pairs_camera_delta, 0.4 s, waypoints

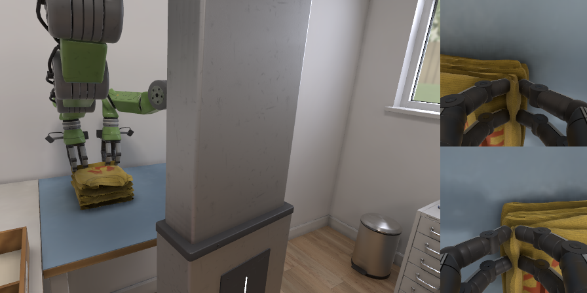R -444 66 1121, -5 99 12, 59 13 -80, 1, tips 18 -9 144, 18 8 143, -18 10 144, -18 -9 144. L -538 80 1055, 7 98 20, -58 -13 81, 5, tips 18 10 145, 18 -10 144, -18 -10 145, -18 10 144. Base. Camera 1282, 7 -96 -27

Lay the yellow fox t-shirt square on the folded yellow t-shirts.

R: position x=-2 y=-3 z=+4 rotation rx=+3.6 ry=-0.3 rz=+2.2 grip=+30 thumb thumb_x=+0 thumb_y=-14 thumb_z=+3 index index_x=+0 index_y=+15 index_z=+4 middle middle_x=+0 middle_y=+15 middle_z=+3 ring ring_x=+0 ring_y=-15 ring_z=+3 | L: position x=-2 y=-3 z=+3 rotation rx=+3.6 ry=-0.8 rz=+2.3 grip=+29 thumb thumb_x=+0 thumb_y=+14 thumb_z=+2 index index_x=+0 index_y=-15 index_z=+3 middle middle_x=+0 middle_y=-15 middle_z=+2 ring ring_x=+0 ring_y=+15 ring_z=+3 | base forward=+0 left=+0 turn_left=+0.0
